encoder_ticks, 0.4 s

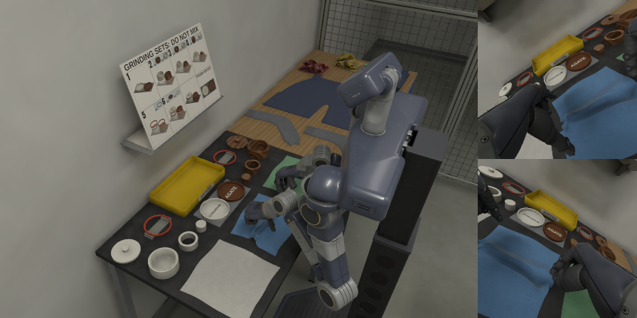R joints -11 -20 -18 138 -19 -81 29, 314 -97 86, 2 14 -99, 100 -6 2, 0, tips 12 43 123, 22 50 125, 4 54 125, -12 51 122, -27 53 109. L joints -17 -17 -10 136 -10 -81 23, 324 88 86, 1 -15 -99, -100 5 -2, 71, tips 14 13 123, 16 -102 125, 7 -43 75, -10 -40 66, -21 -39 60. Torso joints 604. Base. Camera -92 982 1170, 38 -68 -63, -87 -49 1
1921,1816,1838,3613,1836,1128,2380,0,12,43,123,22,50,125,4,54,125,-12,51,122,-27,53,109,1852,1856,1938,3596,1932,1125,2315,71,14,13,123,16,-102,125,7,-43,75,-10,-40,66,-21,-39,60,604,0,0,2048

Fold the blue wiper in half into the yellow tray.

1921,1816,1838,3613,1837,1128,2380,10,13,25,127,22,73,129,5,45,112,-11,43,113,-25,49,106,1852,1856,1938,3596,1932,1125,2315,71,15,12,123,16,-106,124,7,-43,75,-10,-40,66,-21,-39,60,604,0,0,2048
